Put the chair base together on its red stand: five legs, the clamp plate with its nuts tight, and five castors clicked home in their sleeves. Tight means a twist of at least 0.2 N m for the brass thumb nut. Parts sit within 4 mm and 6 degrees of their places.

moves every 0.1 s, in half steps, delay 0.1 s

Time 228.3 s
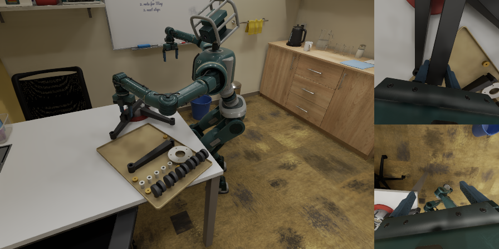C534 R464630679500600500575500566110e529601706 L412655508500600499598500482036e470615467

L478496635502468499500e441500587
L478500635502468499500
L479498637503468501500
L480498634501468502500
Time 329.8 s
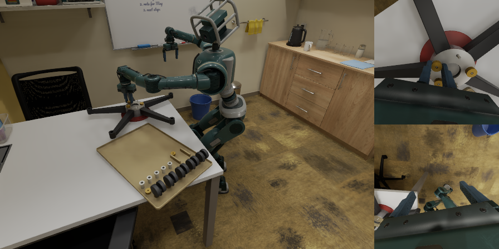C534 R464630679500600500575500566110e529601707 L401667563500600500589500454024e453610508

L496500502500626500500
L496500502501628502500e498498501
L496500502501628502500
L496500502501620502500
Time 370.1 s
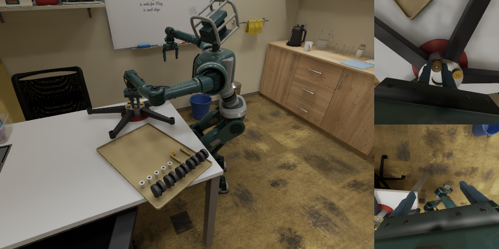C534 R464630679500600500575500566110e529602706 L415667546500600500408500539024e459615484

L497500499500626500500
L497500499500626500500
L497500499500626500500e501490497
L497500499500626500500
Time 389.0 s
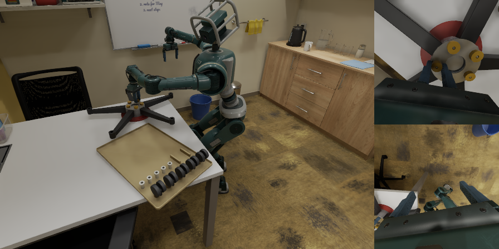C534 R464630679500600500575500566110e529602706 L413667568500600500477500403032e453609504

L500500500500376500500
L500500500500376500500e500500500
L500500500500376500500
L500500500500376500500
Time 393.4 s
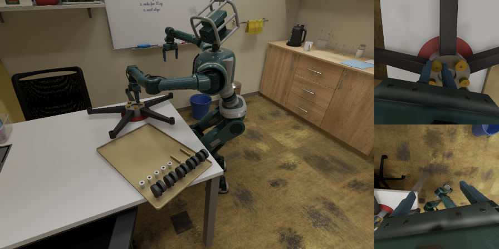C534 R464630679500600500575500566110e529602706 L414668568500600500521500402025e453610504

L499498503500610500510
L499498503500526500508
L498498501501436502500e498494501
L499502498500386500500
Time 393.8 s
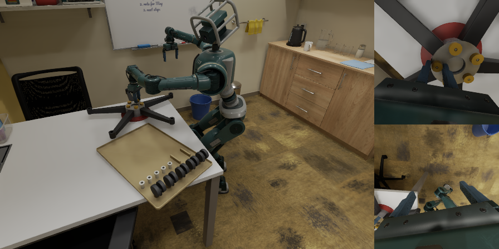C534 R464630679500600500575500566110e529602706 L413667569500600500477500403033e453609504

L500500500500376500500
L501502502502374499500
L500500500500374500500e501496497
L501500497500374500500
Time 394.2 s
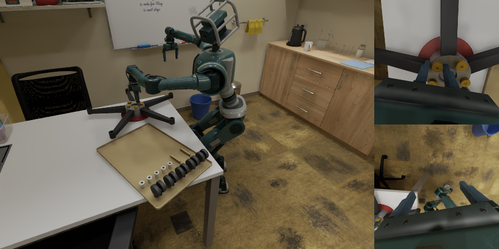C534 R464630679500600500575500566110e529602706 L413668568500600500570500428033e453610504

L500498500500376500500
L500500500500376500500
L500500500500376500500e500500500
L500500500500374500500
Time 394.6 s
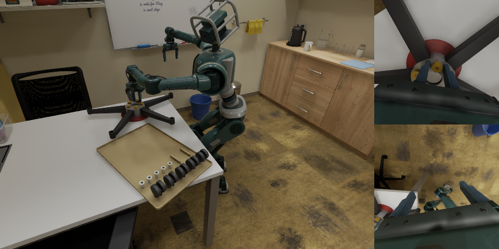C534 R464630679500600500575500566110e529602706 L413667568500600500600500498033e453610504

L500500500500374500500
L500502500500376500500e500500500
L500502500500376500500
L500500500500376500500
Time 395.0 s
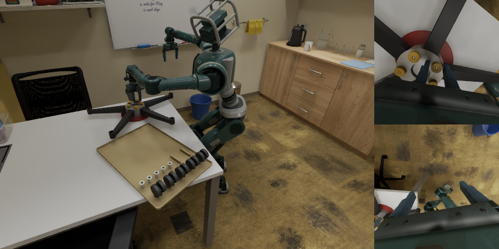C534 R464630679500600500575500566110e529602706 L413667568500600500554500584033e453610504

L500500500500376500500e500498500
L500500500500376500500
L500498500500376500500
L500500500500376500500e500498500
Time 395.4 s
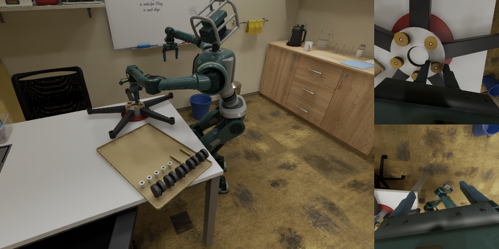C534 R464630679500600500575500566110e529602706 L413667568500600500480500598033e453610504

L500500500500374500500
L500500500501374502500
L500500500501376502500
L500500500500376500500e500498500
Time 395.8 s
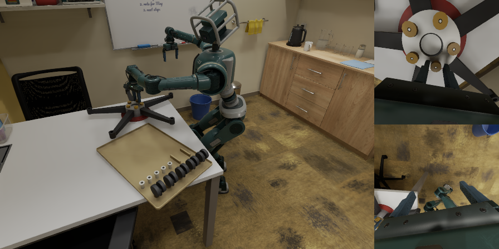C534 R464630679500600500575500566110e529602706 L413667568500600500411500545033e453610504

L500500500500384500500
L500500500500424500500
hold
hold
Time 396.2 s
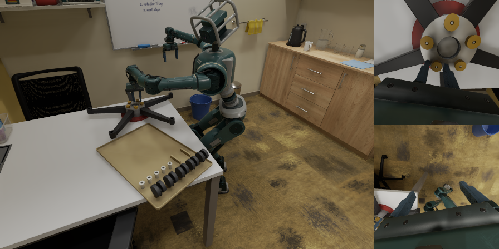C534 R464630679500600500575500566110e529602706 L413667568500600500402500480033e453610504

L500500500500500500500
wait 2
L500500500500550500474
L500500500500600500500e501494497
L500500500500624500500
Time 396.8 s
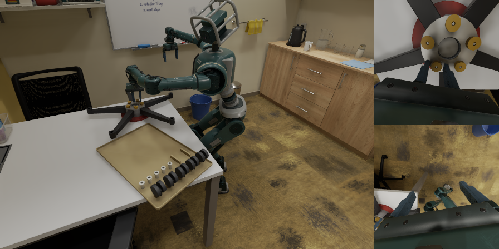C534 R464630679500600500575500566110e529602706 L413667568500600500400500503028e453610504

L497500499500624500500
L497500499500624500500
L497500499500624500500e500496500
L496500500500624500500
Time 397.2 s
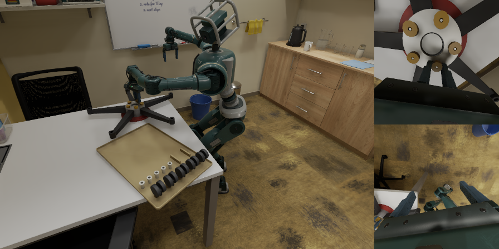C534 R464630679500600500575500566110e529602706 L414668568500600500449500586024e453610504

L496500500500624500500
L496500500500624500500e500496500
L494500501501626502500
L495500503501626502500
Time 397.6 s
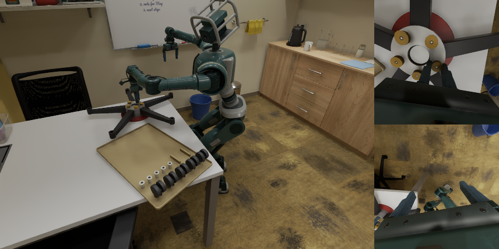C534 R464630679500600500575500566110e529602706 L414668568501600500535500594024e453610504

L495500503501624502500e500498500
L495500503501624502500
L496500505500624500500
L496500505502624499500e498498505
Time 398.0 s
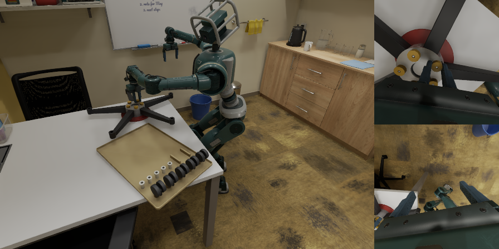C534 R464630679500600500575500566110e529602706 L414668568500600500591500542024e453610504

L496500505502626499500
L498500505503626501500
L498500505503624501500e498496501
L498500505502624499500
